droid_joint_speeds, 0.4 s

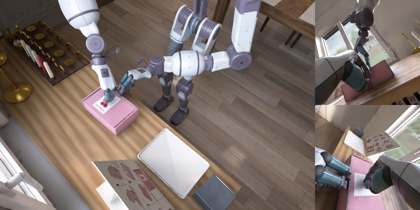R joints 104 27 -135 101 8 -15 75, 641 19 852, 21 3 -98, 39 91 12, 0, tips 19 52 152, 29 63 154, 6 63 154. L joints 3 17 -43 103 -90 -47 99, 548 13 808, 83 2 -56, -56 -3 -83, 16, tips 21 -40 153, 30 -76 155, 6 -76 154. Torso joints 552. Camera 956 562 1720, -44 -34 -83, -68 73 6

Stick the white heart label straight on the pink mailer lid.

[0.01, 0.05, 0.01, 0.14, 0.00, -0.10, -0.03, 1.00, 0.000, 0.000, 0.000, 0.000, 0.000, 0.000, 0.000, 0.000, 0.000, 0.00, 0.00, 0.00, 0.00, 0.00, 0.00, 0.00, 0.86, 0.000, 0.000, 0.000, 0.000, 0.000, 0.000, 0.000, 0.000, 0.000, 0.000]
